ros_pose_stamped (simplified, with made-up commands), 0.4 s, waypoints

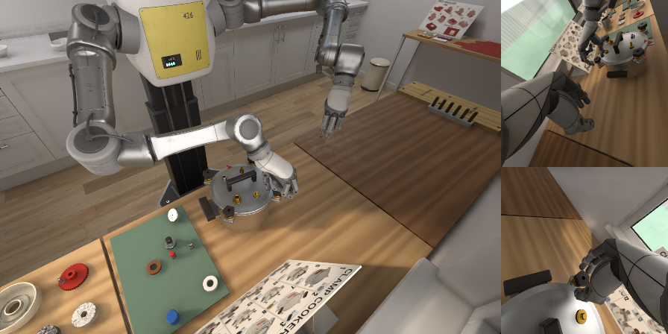R 658 8 156, 0 -1 -100, 86 50 -1, 40, tips 14 22 134, 26 79 135, 7 79 135, -11 43 71. L 603 270 232, 0 0 -100, -57 82 0, 32, tips 15 -27 135, 26 -74 136, 7 -75 136, -11 -43 71. Base. Camera 956 -342 703, -55 44 -71, 61 79 2
right_pose: {position: {x: 0.6584, y: 0.0077, z: 0.1561}, orientation: {x: 0.498, y: 0.867, z: -0.006, w: 0.002}}
right_gripper: {position: 0.0404}
right_thumb: {thumb_x: 0.0139, thumb_y: 0.0222, thumb_z: 0.1341}
right_index: {index_x: 0.0262, index_y: 0.0787, index_z: 0.1355}
right_middle: {middle_x: 0.0069, middle_y: 0.0788, middle_z: 0.1349}
right_ring: {ring_x: -0.0107, ring_y: 0.0434, ring_z: 0.0714}
left_pose: {position: {x: 0.6026, y: 0.2705, z: 0.2319}, orientation: {x: 0.301, y: -0.954, z: 0.001, w: 0.001}}
left_gripper: {position: 0.0317}
left_thumb: {thumb_x: 0.0146, thumb_y: -0.0267, thumb_z: 0.1345}
left_index: {index_x: 0.0256, index_y: -0.0743, index_z: 0.1359}
left_middle: {middle_x: 0.0070, middle_y: -0.0748, middle_z: 0.1355}
left_ring: {ring_x: -0.0108, ring_y: -0.0434, ring_z: 0.0714}
base: {forward: 0.0000, left: 0.0000, turn_left: 0.000}

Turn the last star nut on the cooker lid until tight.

right_pose: {position: {x: 0.6590, y: 0.0077, z: 0.1574}, orientation: {x: 0.106, y: 0.994, z: -0.002, w: -0.004}}
right_gripper: {position: 0.0407}
right_thumb: {thumb_x: 0.0136, thumb_y: 0.0218, thumb_z: 0.1340}
right_middle: {middle_x: 0.0069, middle_y: 0.0789, middle_z: 0.1349}
right_ring: {ring_x: -0.0107, ring_y: 0.0434, ring_z: 0.0708}
left_pose: {position: {x: 0.6028, y: 0.2711, z: 0.2318}, orientation: {x: 0.301, y: -0.954, z: 0.002, w: 0.001}}
left_gripper: {position: 0.0316}
left_thumb: {thumb_x: 0.0144, thumb_y: -0.0268, thumb_z: 0.1345}
left_middle: {middle_x: 0.0070, middle_y: -0.0747, middle_z: 0.1355}
left_ring: {ring_x: -0.0108, ring_y: -0.0434, ring_z: 0.0715}
base: {forward: -0.0001, left: -0.0001, turn_left: 0.000}
